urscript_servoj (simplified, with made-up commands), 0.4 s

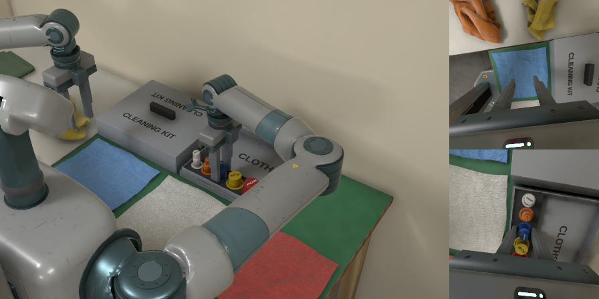R joints 89 12 -92 87 88 -88 -14, 616 25 44, 0 0 -100, 100 0 0, 40. L joints 107 68 -88 129 106 -99 -28, 440 350 187, 0 -1 -100, 100 0 0, 49. Torso joints 614. Base. Camera -268 -618 1048, 62 44 -65, 58 -81 0
right: servoj([1.5467, 0.2049, -1.6002, 1.5258, 1.5417, -1.5327, -0.2528])
right: rq_move(176)
left: servoj([1.8646, 1.1910, -1.5446, 2.2445, 1.8419, -1.7278, -0.4910])
left: rq_move(157)
set_torso([0.614])
set_base([0.000, 0.000, 0.0000])

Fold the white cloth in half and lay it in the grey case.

right: servoj([1.6212, 0.2355, -1.5597, 1.6045, 1.6133, -1.5890, -0.2048])
left: servoj([1.8183, 1.0634, -1.5622, 2.3103, 1.8075, -1.6498, -0.3115])
set_base([0.000, 0.000, 0.0006])
